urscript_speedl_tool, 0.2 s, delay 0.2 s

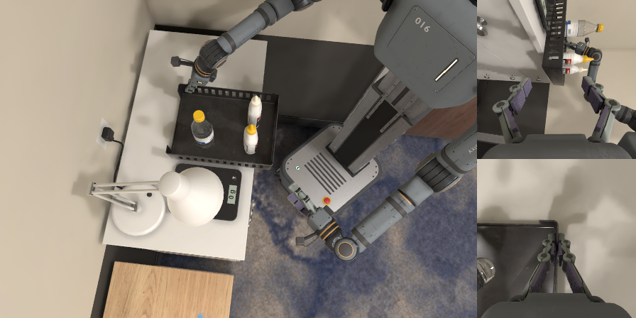R -168 1078 597, -42 91 4, 12 1 99, 3. L 163 1066 228, -63 14 76, -9 -99 11, 92. Camera 2077, 0 95 30, 100 0 0

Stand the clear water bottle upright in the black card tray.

speedl(in_tool([0.032, 0.044, 0.014, -0.03, -0.01, 0.01]), a=5) # right
rq_move(255) # right
speedl(in_tool([0.001, -0.001, -0.002, 0.00, 0.00, 0.00]), a=5) # left
rq_move(33) # left
